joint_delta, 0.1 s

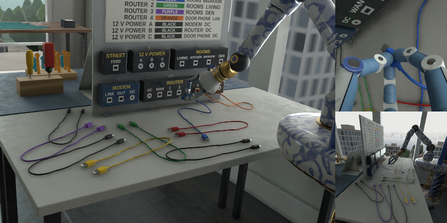R joints 1 42 30 120 3 -24 152, 562 280 898, 59 47 -66, -51 -41 -75, 5, tips 0 -6 144, 12 5 146, -12 4 146. Torso joints 544. Base. Camera -709 979 1315, 85 -41 -32, -41 -91 7

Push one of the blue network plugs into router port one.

R363493403471703458479501t500507496i472492482m528493482 B500500500
